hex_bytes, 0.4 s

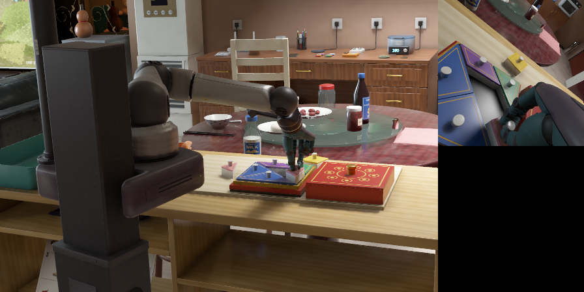R 187 555 1846, 0 100 0, 45 0 90, 4, tips 15 36 124, 24 52 125, 6 57 125, -10 43 56, -22 41 51. Base. Camera 639, -1 26 97, 100 5 0

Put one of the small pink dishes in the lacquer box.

7E27D1868800800800FFF800800800800800800800800800800800800800800800800800800
